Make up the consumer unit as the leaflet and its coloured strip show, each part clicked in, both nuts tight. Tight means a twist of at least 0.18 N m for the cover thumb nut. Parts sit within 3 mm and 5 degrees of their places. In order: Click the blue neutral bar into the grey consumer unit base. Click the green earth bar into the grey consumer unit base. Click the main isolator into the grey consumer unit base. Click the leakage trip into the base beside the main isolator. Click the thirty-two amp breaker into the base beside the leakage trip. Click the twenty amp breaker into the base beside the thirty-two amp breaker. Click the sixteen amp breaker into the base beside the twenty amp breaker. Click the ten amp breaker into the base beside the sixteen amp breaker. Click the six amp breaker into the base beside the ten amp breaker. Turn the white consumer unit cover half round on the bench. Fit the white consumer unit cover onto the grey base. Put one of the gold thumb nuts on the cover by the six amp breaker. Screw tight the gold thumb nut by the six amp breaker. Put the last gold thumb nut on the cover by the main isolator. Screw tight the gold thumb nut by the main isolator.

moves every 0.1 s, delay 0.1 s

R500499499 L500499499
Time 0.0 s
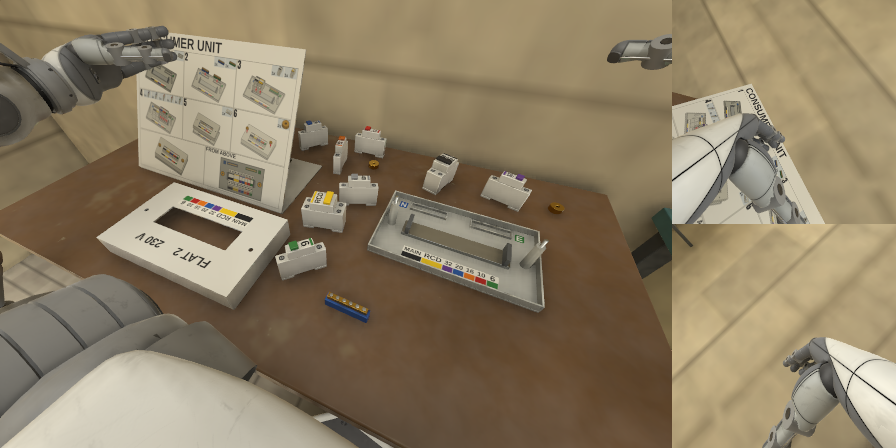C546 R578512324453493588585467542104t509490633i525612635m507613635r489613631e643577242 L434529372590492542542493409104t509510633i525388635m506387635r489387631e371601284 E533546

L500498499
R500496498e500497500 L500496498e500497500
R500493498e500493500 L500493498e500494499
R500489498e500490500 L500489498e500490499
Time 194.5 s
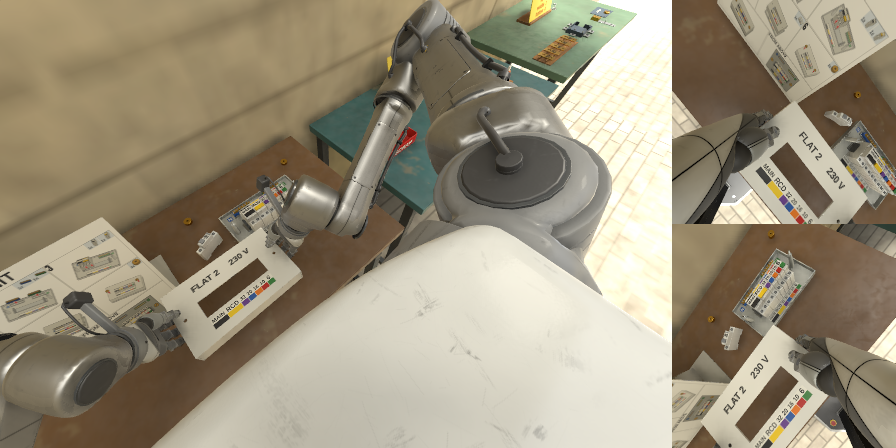C559 R456641311427549453519581555040t530604601i529655604m505666610r481656605e542561375 L431641287550550571556419517040t530396602i529345604m505335610r481344605e396626179 E457558

Ri499488510 B500490499
Rr501491509 Lm500507508r501507508 B500490500
Rr501490509 Lm500507507 B500490500
Ri499490510 Li500512512m500507508r501508509 B500490500
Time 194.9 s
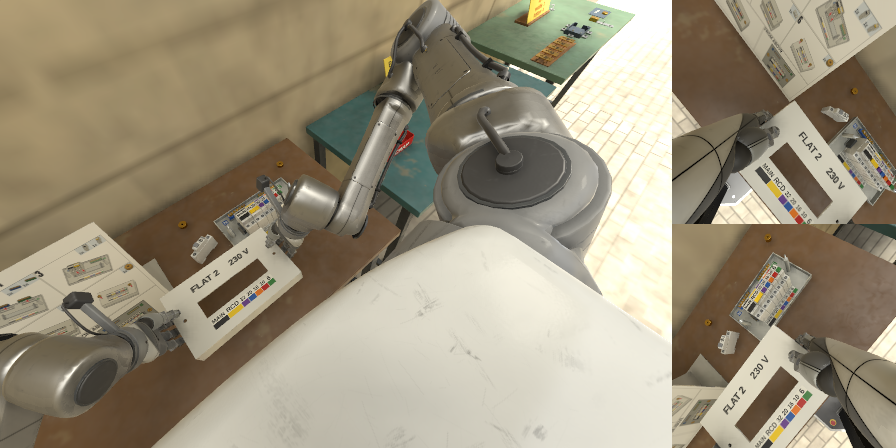C559 R456641311427549452519581555039t530604601i529654604m505665610r481656606e542561375 L431641287550550571556419517040t530396602i529345604m505334609r481343604e396626179 E457558

Ri499491510m501494507r501491509 Lm500509510 B500491500
B500492500
Ri499489511 Lm500508509 B500492500
Ri499488512 B500492500
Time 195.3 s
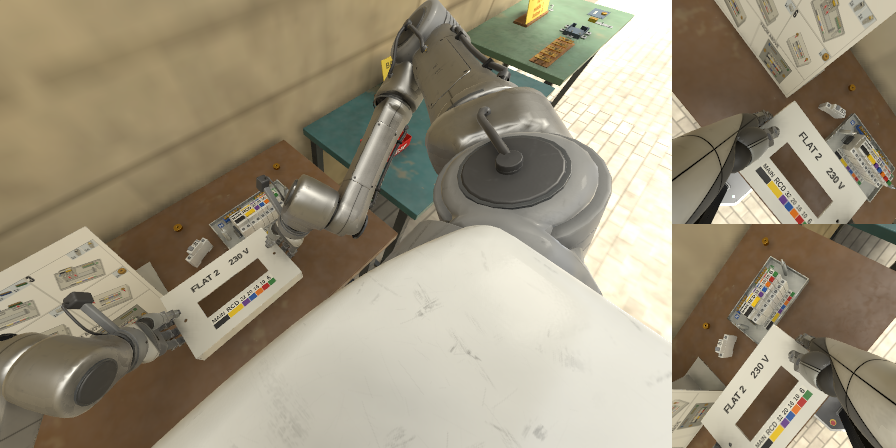C559 R456641311427549452519581555041t530604601i529656603m505666610r481657605e542561375 L431641287551550571556419517040t530396602i529345604m505334610r481344605e396626179 E457558

B500493500
Ri499488512 Lm500508508 B500494500
Rm501493507 Li500512512m500507507 B500494500
Ri499488512r502491510 B500494500
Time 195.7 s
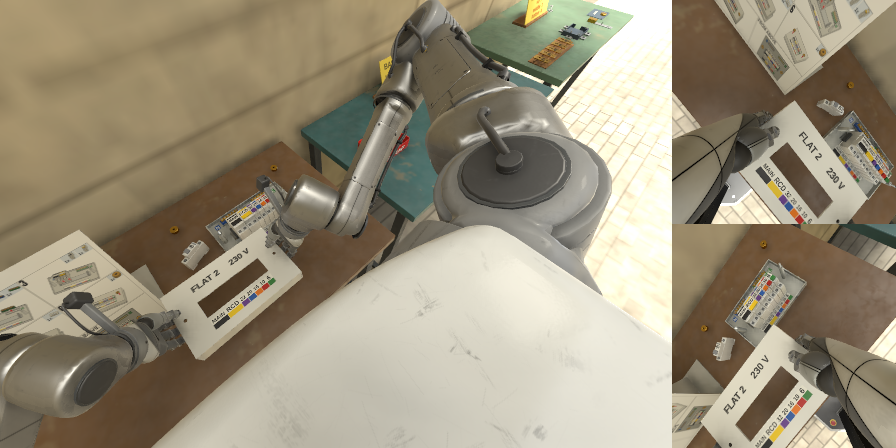C559 R456641311427549452519581555040t530604601i529655604m505666610r481657605e542561375 L431641287550550571556419517040t530396602i529345604m505334610r481343605e396626179 E457558

Rm501493507 Lm500508508 B500495500
B500496500
Rr501490510 B500496500
B500496500
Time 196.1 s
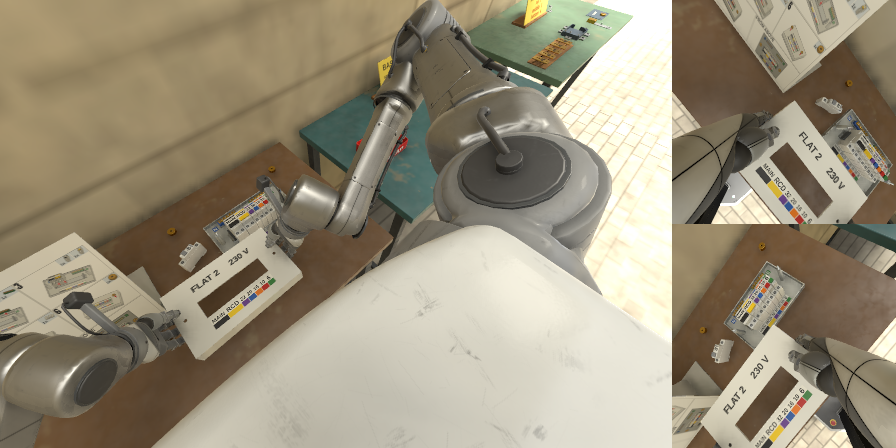C559 R456641311427549452519581555040t530604601i529655604m505666610r481657605e542561375 L431641287550550571556419517040t530396602i529345604m505334610r481343605e396626179 E457558

Ri499488512 Li500513512
Rr501492508 B500498500
hold
hold
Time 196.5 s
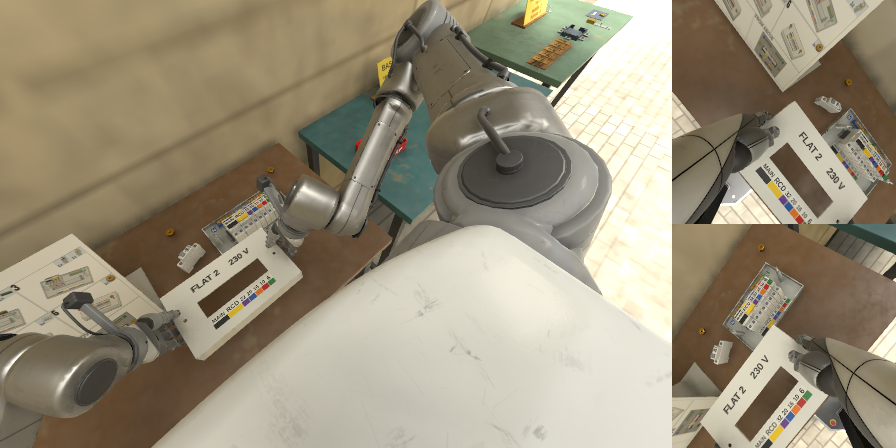C559 R456641311427550453519581555040t530604601i529655604m505665610r481657605e542561375 L431641287550550571556419517040t530396602i529345605m505335610r481344605e396626179 E457558

Rr501491508
Li499512512 B500499500
B500498500
Ri499487512r501490509 B500496500
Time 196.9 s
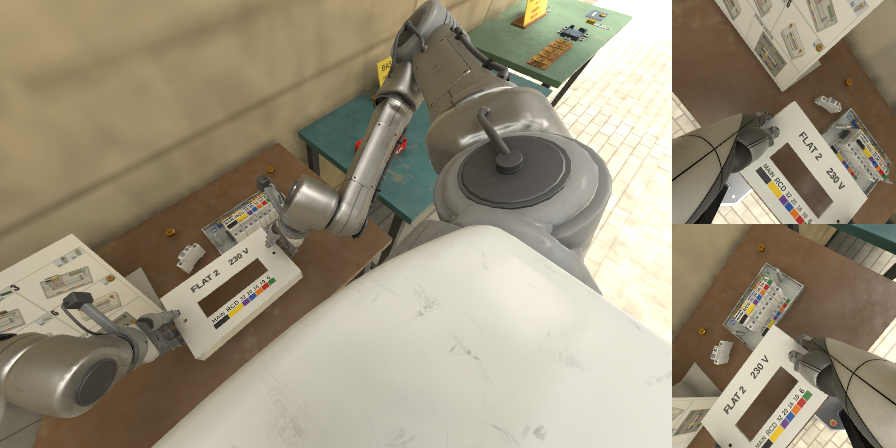C559 R456641311427550453519581555040t530604601i529655604m505666610r481656605e543561375 L431641287550550571556419517040t530396602i529345604m505335610r481344605e396626180 E457558

Rr501491509 Lm500507507 B500495500
Rr501492508 B500494500
Rr501492508 B500494500
Rr501492509 B500493500
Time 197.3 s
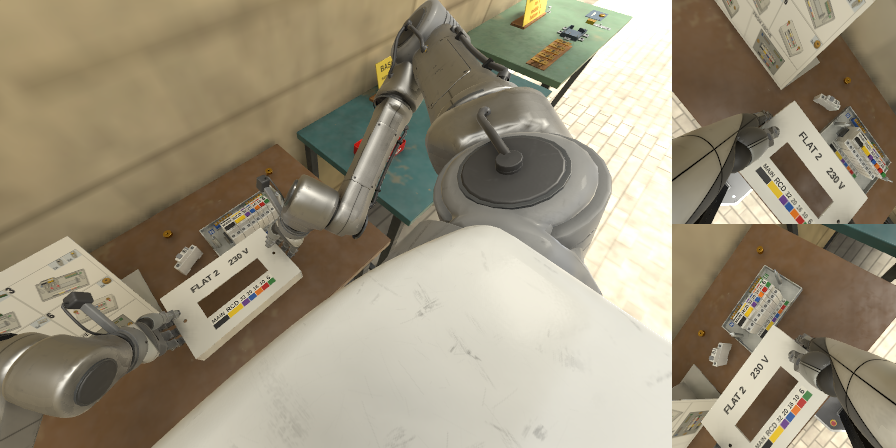C559 R456641311427549453519581555040t530604601i529655605m505665610r481656605e542561375 L431641287550550571556419517040t530396602i529345604m504335610r481344605e396626179 E457558

Li500513512 B500492500
Ri499488512 B500491500
Rr501491509 B500491500
Rm500494507 B500490500
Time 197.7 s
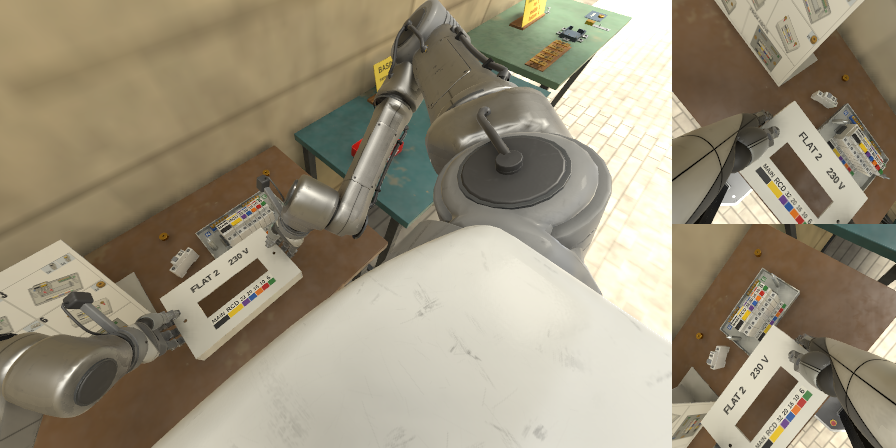C559 R456641311427549453519581555040t530604601i529655604m505665610r481656605e542561375 L431641287550550571556419517040t530396602i529345605m505335610r481344605e396626179 E457558

B500490500
B500489500
Lm500506507 B501489499
Rm501494506 B501490499
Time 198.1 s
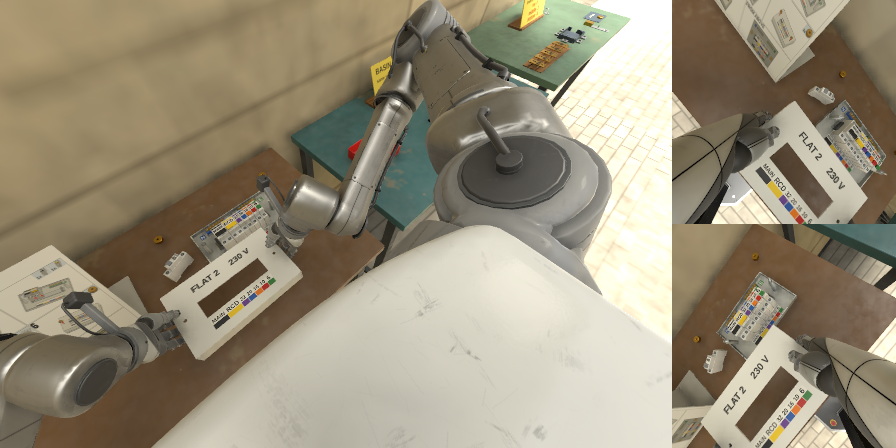C559 R456641311427549453519581555040t530604601i529655604m505666610r481656605e542561375 L431641287550550571556419517040t530396602i529345604m505335610r481344605e396626180 E457558

B500490500
Ri498488512 B500490500
B500490500
Rm500494506 B500491500
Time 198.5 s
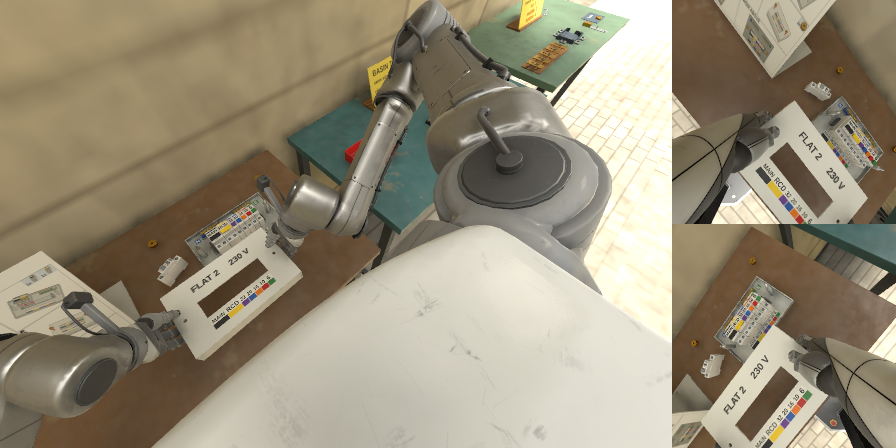C559 R456641311427549453519581555040t530604601i529655604m505666610r481656605e542561375 L431641287550550571556419517040t530396602i529345604m505334610r481344605e396626179 E457558

Lr501508507 B500491500
Ri499487512 B500492500
B500493500
B500494500
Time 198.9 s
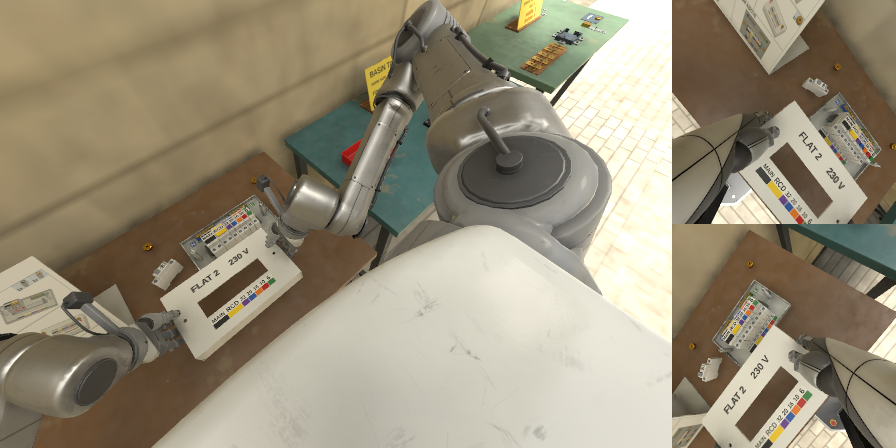C559 R456641311427549453519581555040t530604601i529655605m504665610r481656605e542561375 L431641287550550571556419517040t530396602i529345604m505334610r481344605e396626179 E457558

Rr501492509 Lr501507508 B500495500
B500496500
B500497500
Rm501494507 Lr501508509
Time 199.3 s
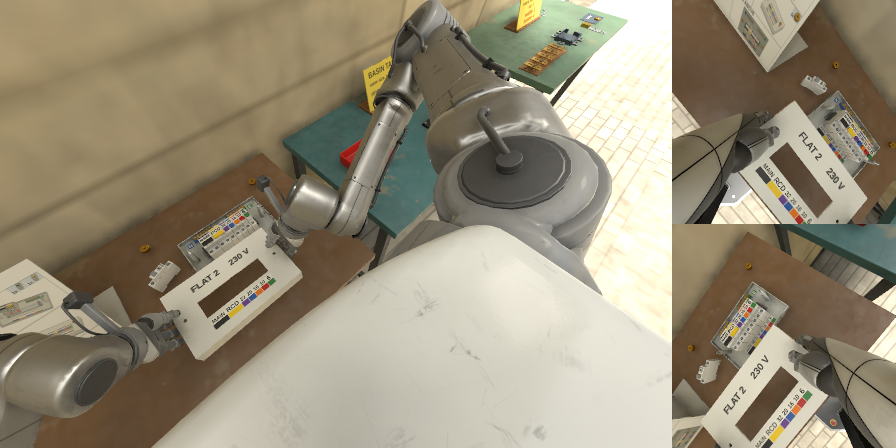C559 R456641311427549453519581555040t530604601i529655604m504665610r481657606e542561375 L431641287550550571556419517040t530396602i529345604m505334610r481343605e396626179 E457558

Li500512513m500506506 B500498500
Rm501494507 B500489500
Li500513513m500507507 B500474500
Li499515514r500508508 B500462500
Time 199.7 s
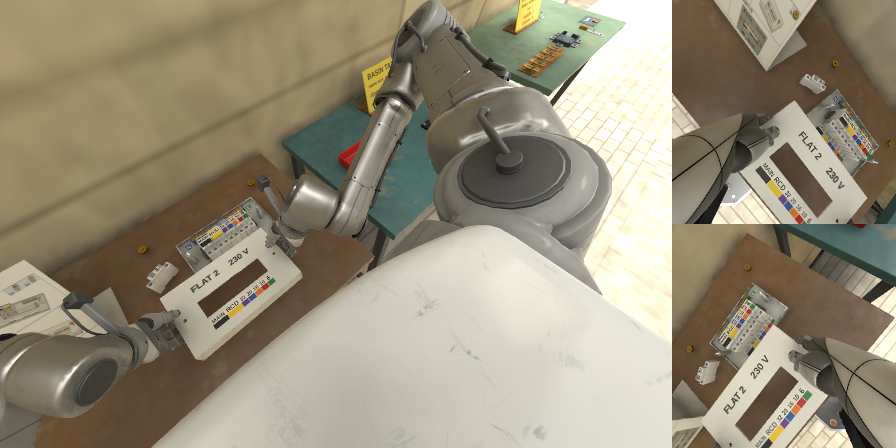C558 R457641311427550453519581555040t530604601i529655604m505666610r481657606e543561376 L432641287551549571555418517040t530396601i529344604m505334610r481343605e397626180 E457558

Rm501495506 B500459499
Rr502491508 Li499513513r500508508 B500467499
Rm501494506 Li500512511 B500482500
Rm501492508r501492507
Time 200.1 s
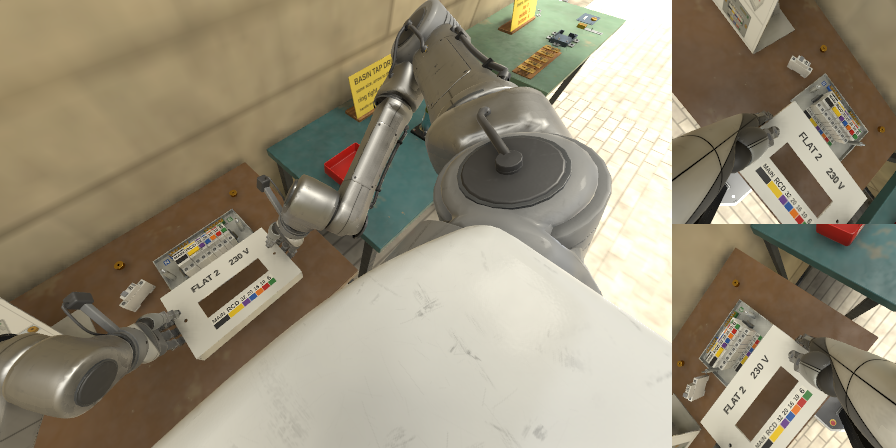C559 R455641310427549452519582555040t530604601i529655604m505666610r481656605e540561373 L430640286550550570556419518040t530396601i529345605m505335610r481344605e394626177 E457558

Rm501493507r501492508
Ri499488513m501495505r501491509
Rr501492508
Rr501491509
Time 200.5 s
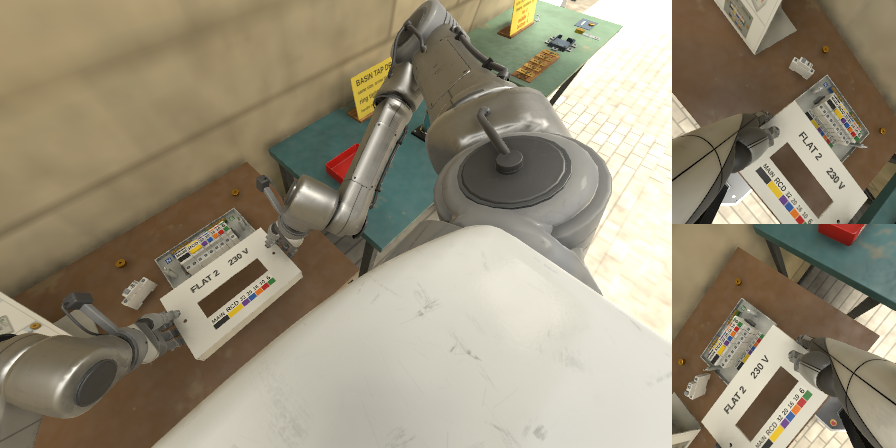C559 R457641311427550453519581555040t530604601i529656604m505666610r481656605e543561376 L431641287551549571556419517040t530396601i529345604m505335610r481344605e397626180 E457558

Rm501494506
Ri499488512r501490510
hold
hold
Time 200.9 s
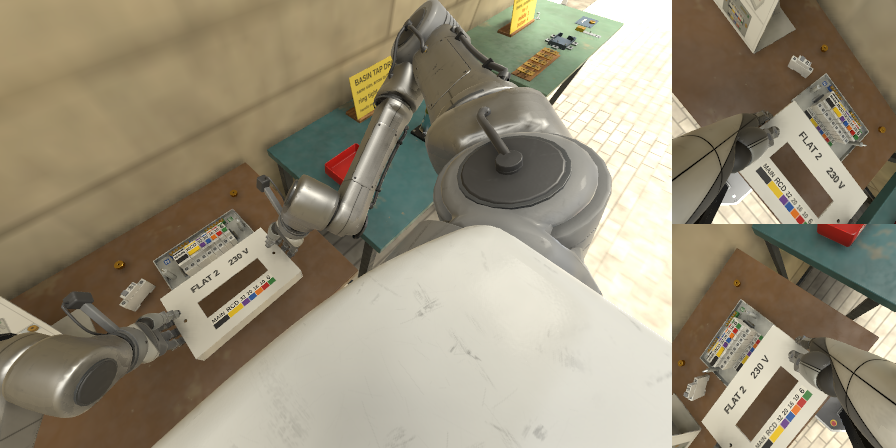C559 R456641311427549453519581555040t530604601i529655605m505666610r481656605e543561375 L431641287551550571556419517040t530396601i529345604m505335610r481344605e396626180 E457558

Rr501490510
Ri499488511 Lm500506506r501508507
R492497494m501494507r501490511 L506497507i500512512
R489495497 L503496509
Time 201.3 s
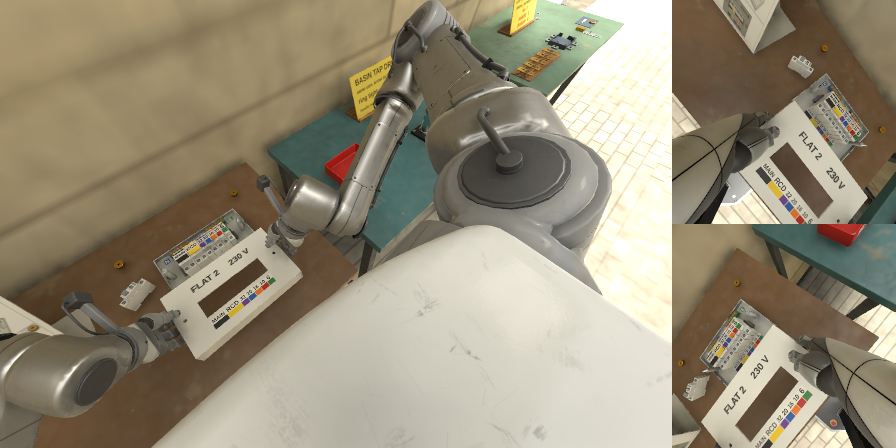C559 R456641311427549453519581555040t530604601i529655604m505666610r481656605e542560375 L431640287550550571556419517040t530396601i529345604m505334610r481344605e396626180 E457558

R484493503i499487512r501490510 L497494515m500506507r501507508
R478492509r501491510 L492493521i500513513r501507508
R473492515r501491509 L487493526
R469493519496497505500i499488511m500495506r501492508 L483495530m500507508r501509509
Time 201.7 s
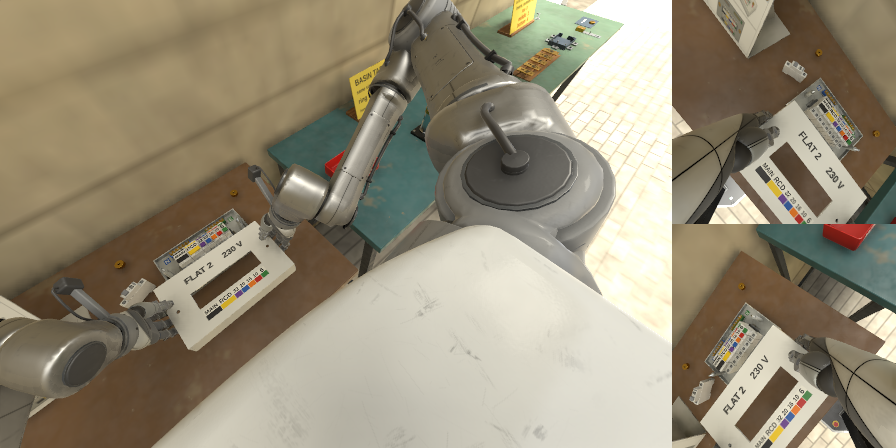C559 R451639316427549452519581555040t530604601i529655605m505665610r481656606e540556376 L426639292551550571556419517041t530396601i529344603m505333609r481343604e393624184 E457558

R466496521r501489510 L480498533i499514514e498500519
R465499522m500495505r501491508 L479501534504501496500r500509510
R465501523i499487512m500495505r501491509 L479502535i499514513
R465502522 L479503535m500506507
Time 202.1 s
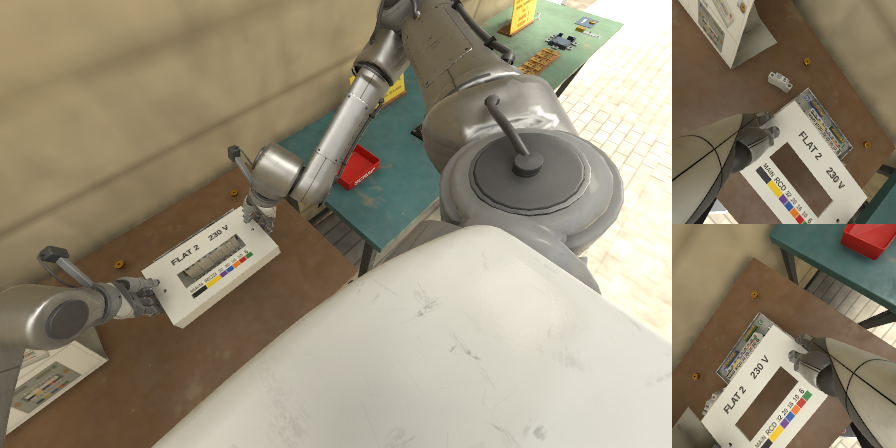C559 R437639331427549452519582555040t530604601i529655604m505666610r481656605e533547376 L412639306550550571556419518040t530396601i529345604m505334610r481343605e389621195 E457558

R465502522m501494505 L480504534505501496500m500506506
R465502521496497504500i499487513e474492497 L480503534m500505505e502501521
R468501518i499487513e474493496 L483502531505501496500r501508508e503502521
R471501514m500493507e479499497 L486502527m500506506e503501519
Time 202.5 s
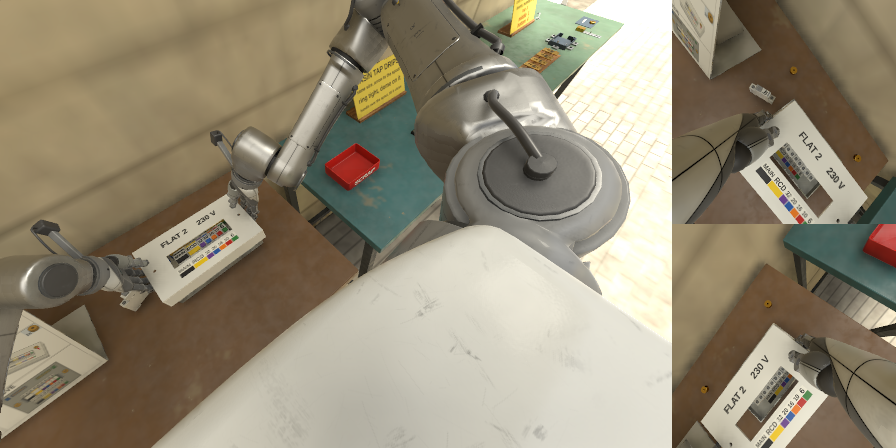C559 R427641342428549451518582555040t530604601i529655604m505665609r481657605e525543375 L402641317550550571556419518040t530396601i529345604m505334610r481344606e387619202 E457558

R477500509497498505500 L492501522
R483498503i499487512 L498499517505501496500
R489497497m500493507 L504499511
R492497493 L507498507
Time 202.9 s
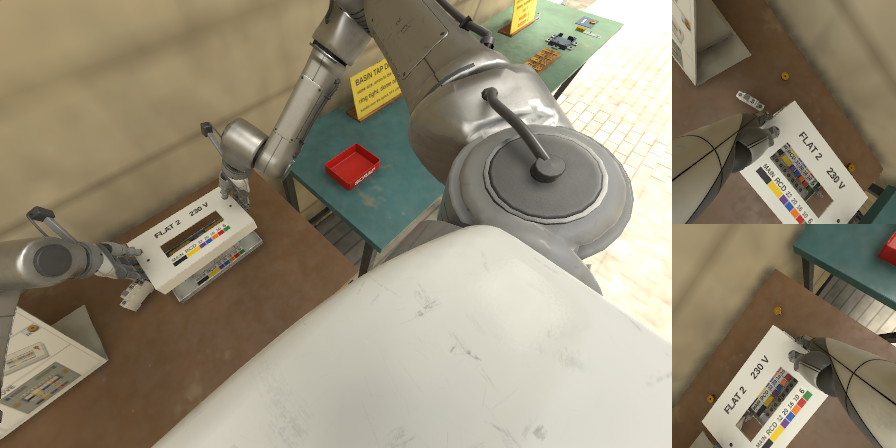C559 R420642348428549451518582555039t530604601i529654605m505665610r481656605e518540373 L395642323550549571555419518040t530396601i529345605m505335610r481344606e386617208 E457558

Rm500494508
hold
Ri499488511m500495506 Li500513512r501507507
Rm500496505r500492508
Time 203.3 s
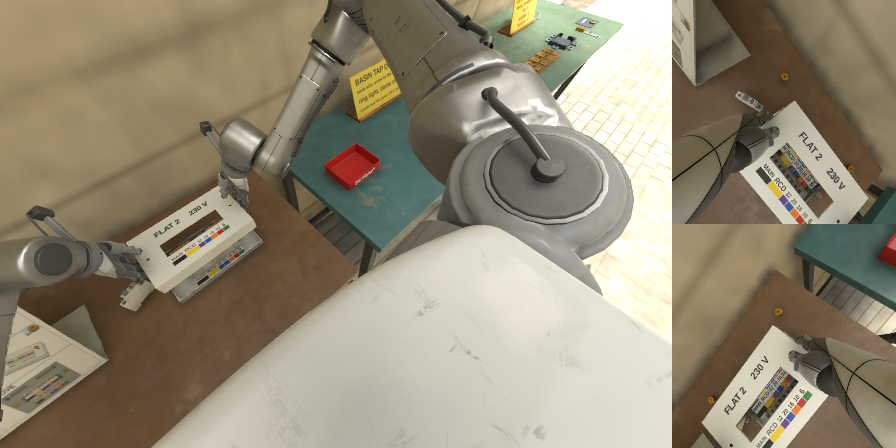C559 R420642349428549451518581555039t530604601i529654605m505665611r481656606e517539373 L395642324549549572555419518039t530396601i529345605m505335610r481344606e386617208 E457558

Ri499489511m500495506
Rm500494507
R494498490m500495505r501492508
R493502490m501490509 L508502505
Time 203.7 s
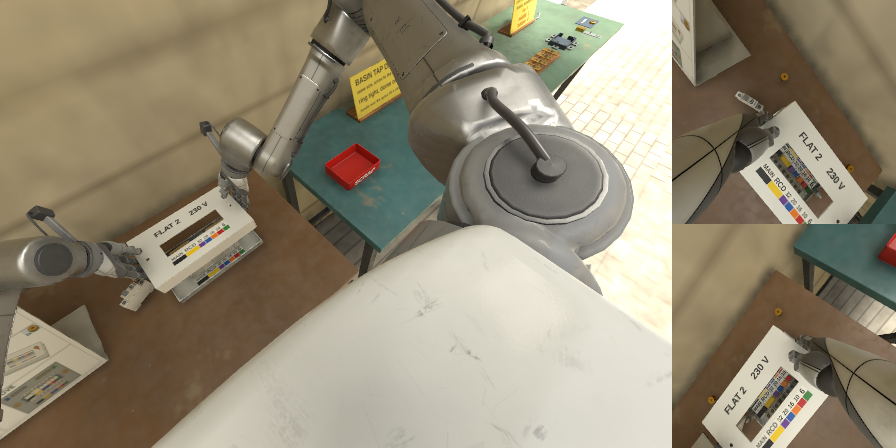C559 R420642349428549451518581555040t530604601i528655605m504666611r480656606e517540373 L395642324549549572555419518039t530396601i529345605m505335610r481344606e386617208 E457558

R492507491m501495504 L506508505m500505506r501507507
R491514491m501496503 L506515506504503496500
R492520491m501496502e496528500 L507520506i500513513
R493523490496499504500i500490509r501494506e497530499 L507523506e510508499
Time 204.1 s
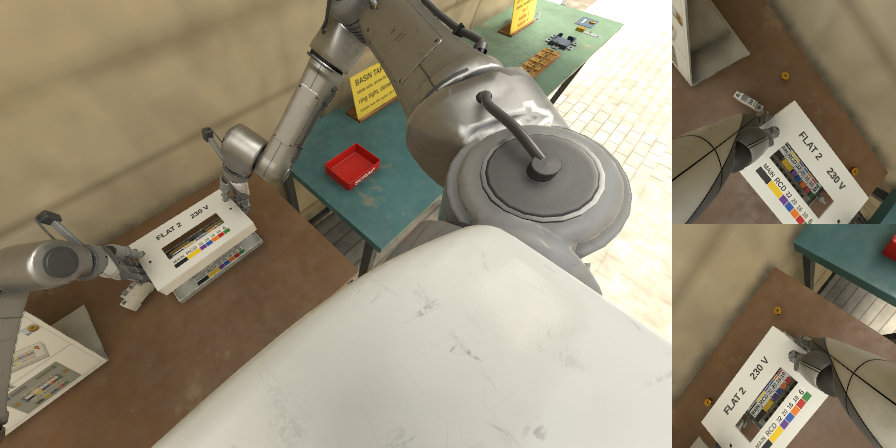C559 R419649349428549451518581555039t530604601i529654606m505665611r481655606e515545373 L394649324550550571556419518040t530396601i529345604m505334610r481344605e388619208 E457558

R494524490496499504500i500490510m501496502 L508524505m500505505e514515499
R494519491i500490510m500495504r501494507 L509519504
R494510492m500495504 L509510505m500505505
R495503492m500494506 L509504505
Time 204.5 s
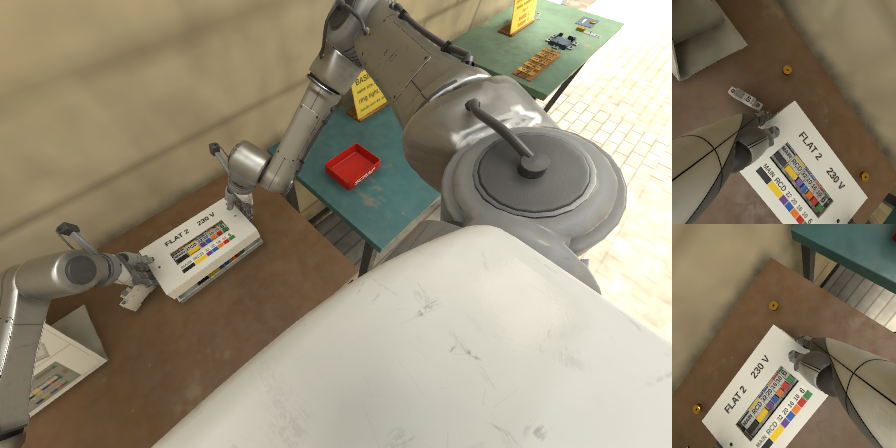C559 R419657349427549452519581555040t530604601i529656604m505665609r481657605e514552373 L394657324550549571555419517040t530396601i529345605m505334610r481344605e390622207 E457558

R495501491m500495505r501493507 L509502505504502496500
R494500492r501492508 L508500505
R493500492m500495506r501493507 L507499505
R493499491i500488511r501492508 L507499504r500506507
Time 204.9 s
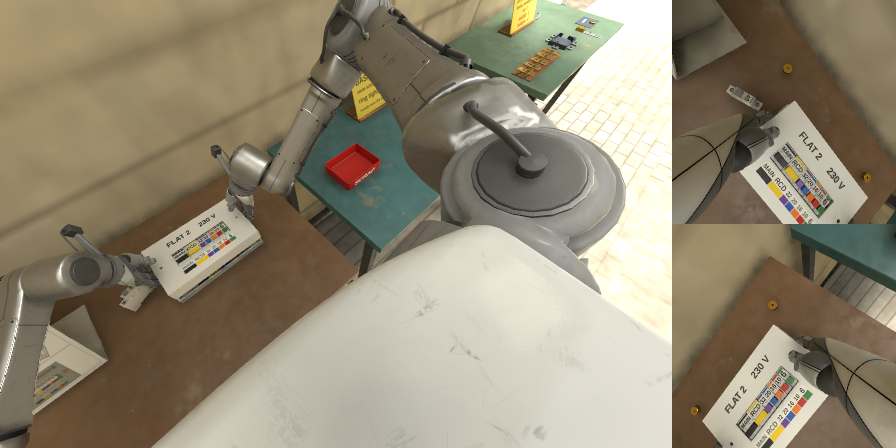C559 R419658349427549452519582555040t530604601i529656604m505665609r481657605e514554372 L394659324550549571555419517040t530396601i529345605m505335610r481344605e391622207 E457558

R493499490m500495507
R494499490m500494508 L508499504
R495499490i499488512m499494507 L509499504i499513512
R496499491m499495506 L510500504r500506506
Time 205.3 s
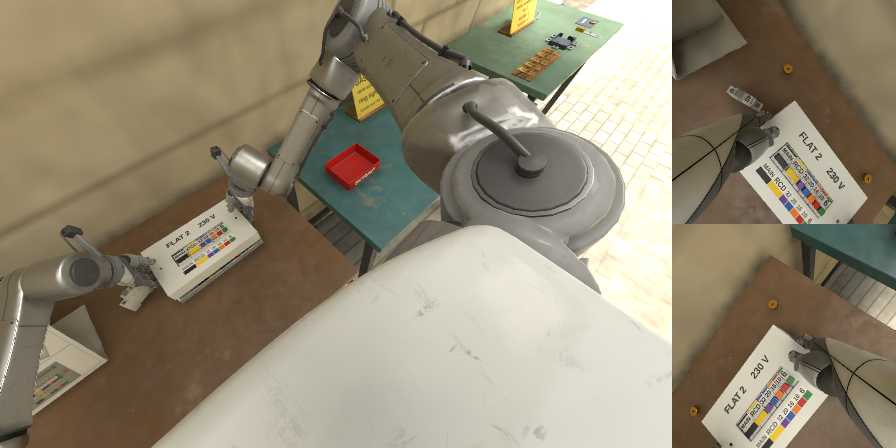C559 R419659349427549452519581555040t530604601i529655604m505666610r481657605e514555372 L394659324550549571555419517040t530396601i529345605m505334610r481343605e391622207 E457558

R495499492 L510500505
R495500492 L509500506
R494501492r500492508 L508501505
R493503491 L508503505
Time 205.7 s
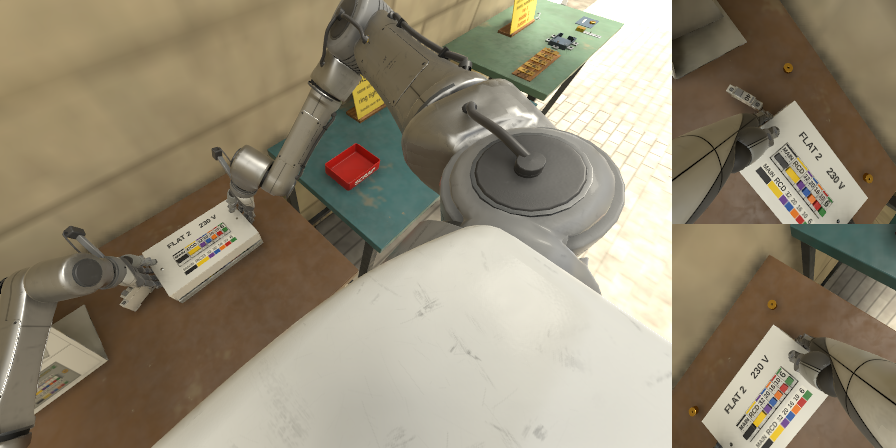C559 R419660349427549452519581555040t530604601i529655604m505666610r481656605e514555372 L394660324550549571555419517040t530396601i529345605m505334610r481344605e391622207 E457558

R493505491i500488512 L508505504
R494505491 L509505504
R494504491m500495505r501493508 L509504505
R494502491 L508502505
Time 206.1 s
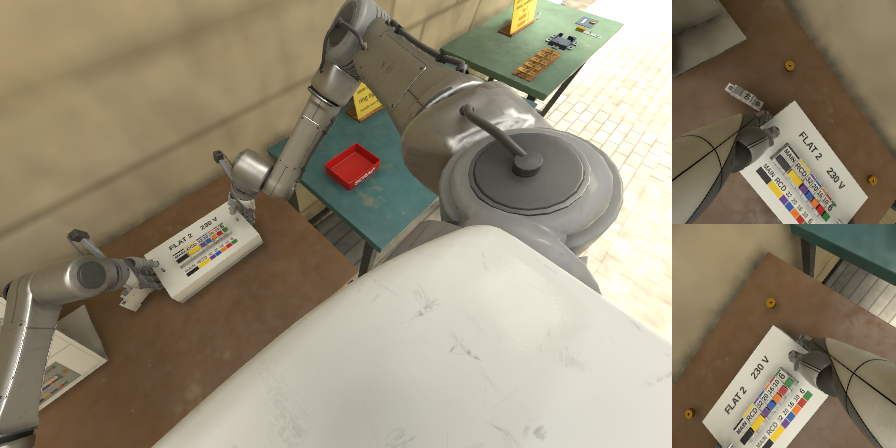C559 R419663349427549452519581555040t530604601i529655605m505666610r481656605e514558372 L394663324550549571555419517040t530396601i529345605m505335610r481344605e392623206 E457558

L508500505
Lm500504505
Ri499489511 Li499512512
hold
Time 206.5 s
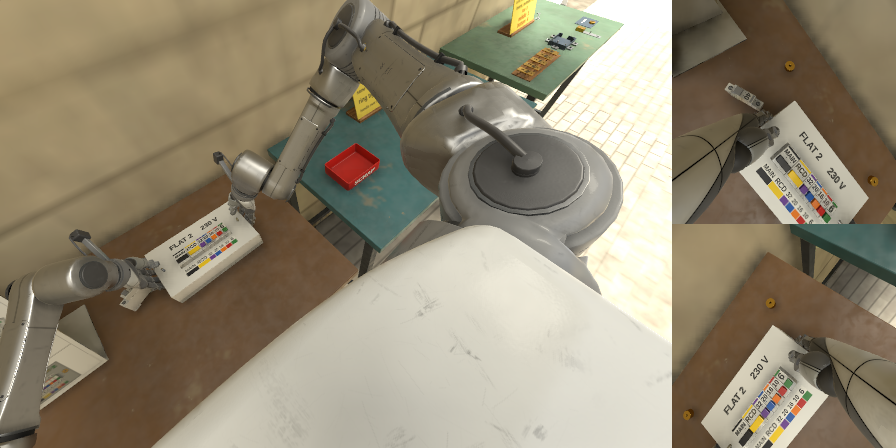C559 R419663349428550452519581555039t530604601i529654605m505665611r481656606e513558372 L394663324550550571556419518039t530396601i529345605m505335611r481344606e392623207 E457558

Lm500504504
Lm500503503
R495499493i499489510 L507500504m500503504
R497499495m499496504 L505499502m500504504r500505505
R501499498 L501499499m500503503
R505499501r500494506 L498499496
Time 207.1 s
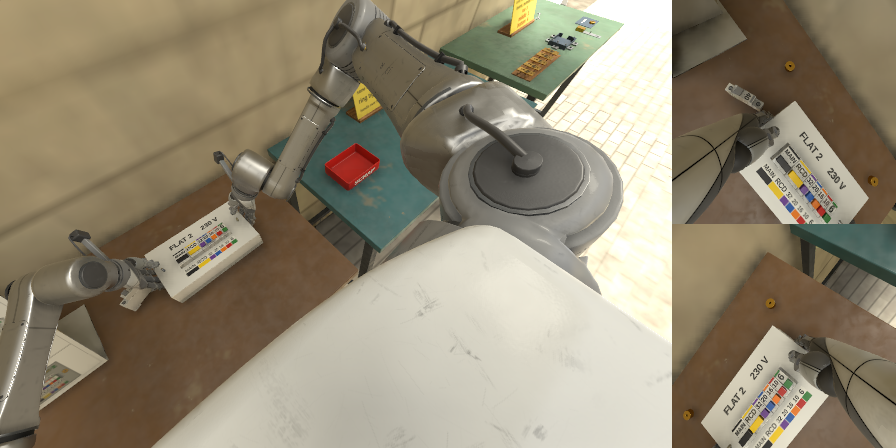C559 R419663349428549452519581555038t530604601i529653606m505664611r481655607e514558372 L394663324550550571556419517039t530396601i529346606m505335611r481345606e392623206 E457558

R507496504i499492508m499498503 L496495493i499510509m500502502
R508492506i499495506m500501499r500496504 L496490492i499509508m500499499r500501501
R507483505i499496504m500503496r500500499 L496481493i499507506m500497497r500497497
R506474503m501504496r500505494 L498473495r500495495e494494498
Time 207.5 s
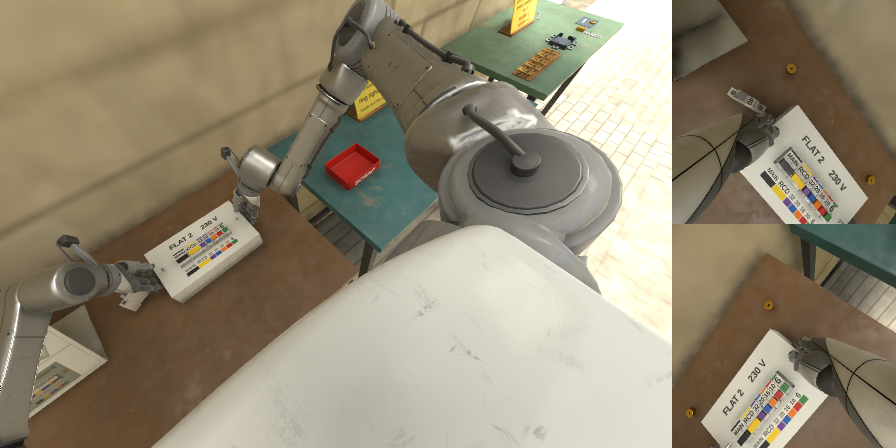C559 R422662351427546450516583553034t530604601i528648612m504662614r481650613e518557373 L392661321552547572554417515034t530396601i528354613m505337613r481349610e391622203 E457558

R504469502i500502498r500507493 L498470497i500496496e493493501
R503468501i501507493r500505495 L499469498i501489489e491491502
R501473500i501508492 L499474499i501490491e492492503
R501480500i501506493 L500482499i501493493
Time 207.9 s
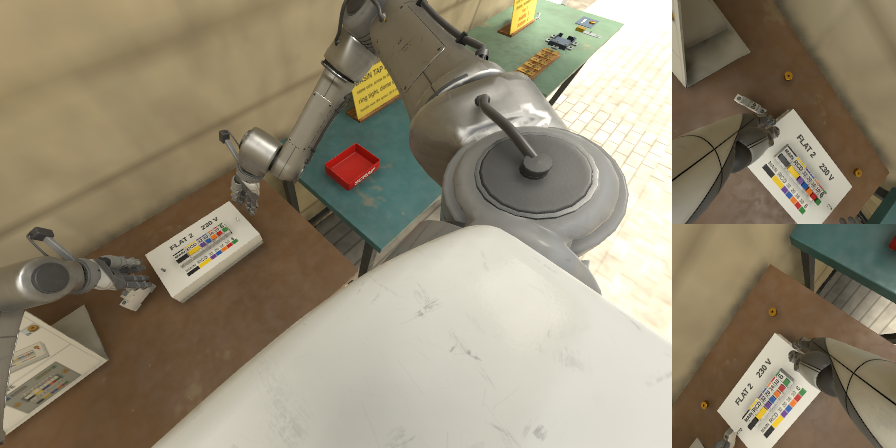C559 R424648353426545449515584553038t530604601i528650610m505666610r481656606e521544374 L390647320553545572553416514038t530396601i528349609m505334611r481344605e386618203 E457558

R501489500 L500491499
L500496499
R501499499
hold
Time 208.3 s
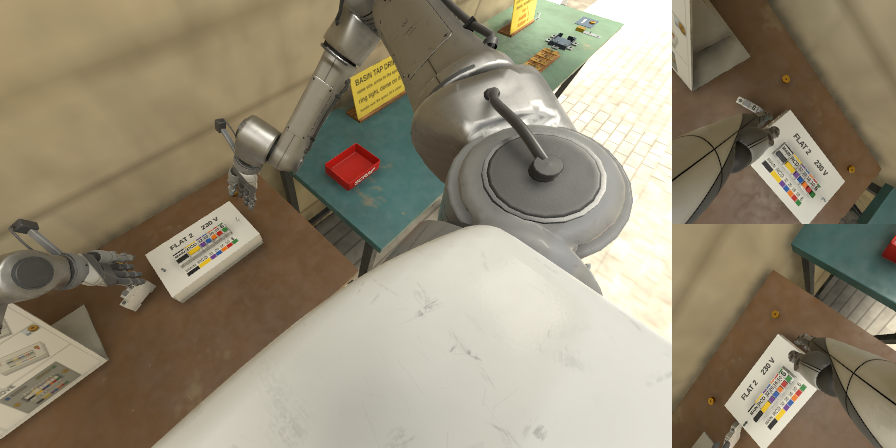C559 R424644353427545449515584552040t530604602i529654605m505666610r481656605e521541374 L390644320553545572553416514040t530396601i529345604m505334611r481344605e386618203 E457558

hold
Rt499496505i499498504m500499501
Rt493471523i499487514m500490509r500486512
Rt486435535i498473523m501477518r503438525
Rt482403525i497466523m502462520r507399497
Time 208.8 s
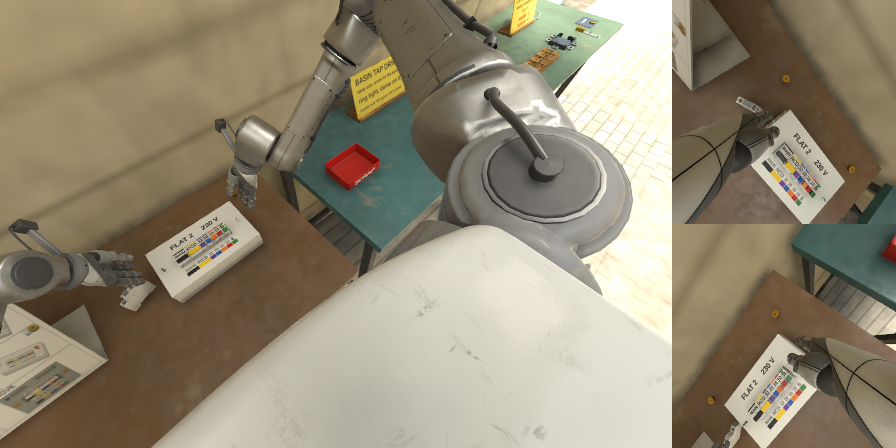C559 R424644353427545449515584552049t526587617i528646615m505659617r481645615e521540374 L390644320553545572553416514040t530396601i529345604m505334611r481344605e386618203 E457558

Rt486417508i498477514m502463515r507412452
Ri499484507m501474506
Rt497480496m500487502
Ri500497501m500495500r501499493
